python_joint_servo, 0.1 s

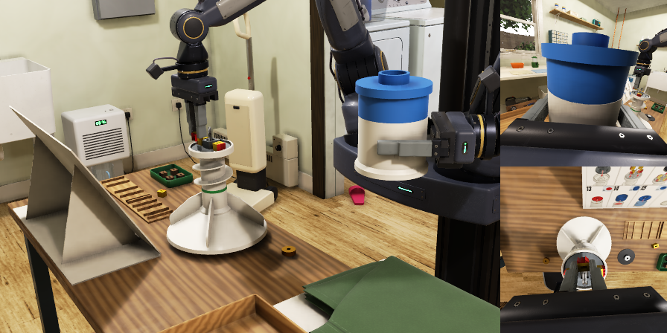R joints -37 42 -54 84 14 66 -18, 517 -226 1004, 0 0 -100, 8 -100 0, 19. L joints 35 17 -6 121 88 76 29, 461 269 1091, 73 -68 0, -68 -73 0, 98. Torso joints 522. Base. Camera 1086 877 1356, -50 -80 -34, -83 55 -5
right.servo_j([-0.647, 0.726, -0.942, 1.475, 0.241, 1.144, -0.316])
right.gripper.move(0.019)
left.servo_j([0.609, 0.296, -0.107, 2.107, 1.532, 1.324, 0.502])
left.gripper.move(0.098)
torso.move(0.522)
base.move(0.000, 0.000, 0.000)

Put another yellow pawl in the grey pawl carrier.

right.servo_j([-0.647, 0.729, -0.939, 1.479, 0.243, 1.137, -0.314])
right.gripper.move(0.000)
left.servo_j([0.609, 0.295, -0.107, 2.107, 1.532, 1.324, 0.502])
left.gripper.move(0.088)
